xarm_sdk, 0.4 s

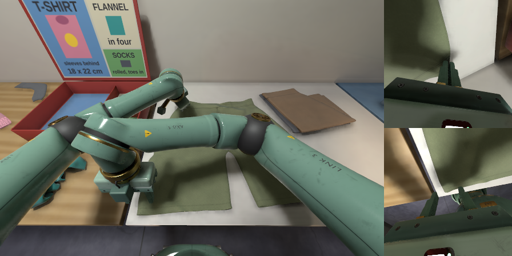R 297 137 59, -20 -1 -98, 1 -100 1, 50. L 705 54 32, 54 -6 -84, 67 63 38, 4. Base. Head 0 50. Camera 208 0 447, 64 0 -76, 0 -100 0
right.set_servo_cartesian([297.1, 137.3, 58.9, 179.6, 11.6, 0.7])
right.set_gripper_position(383)
left.set_servo_cartesian([704.8, 54.3, 31.6, 155.4, 22.3, 123.2])
left.set_gripper_position(29)
base.move(0.0, 0.0, 0.0)
head.move(0.0, 49.9)

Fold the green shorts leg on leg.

right.set_servo_cartesian([295.8, 139.6, 56.6, 179.8, 11.7, 0.5])
left.set_servo_cartesian([705.3, 54.7, 31.3, 155.0, 22.6, 123.5])
left.set_gripper_position(39)
base.move(0.0, 0.2, 0.0)
